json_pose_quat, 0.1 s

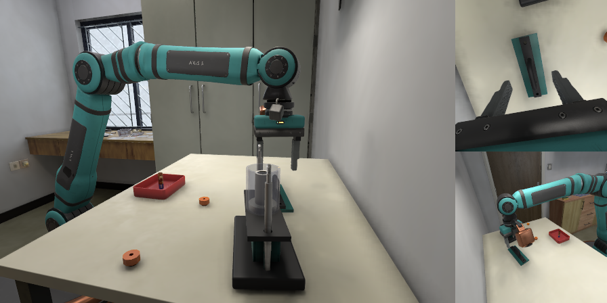R 869 -6 931, 0 0 -100, -94 -33 0, 70. Camera 961 -565 1090, -36 91 -22, 93 36 -2
{"arm": {"position": [0.869, -0.006, 0.931], "rotation": [0.003, 0.815, -0.579, 0.000], "gripper": 0.070}}

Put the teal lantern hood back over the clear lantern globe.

{"arm": {"position": [0.869, -0.003, 0.919], "rotation": [0.000, 0.816, -0.578, 0.000]}}
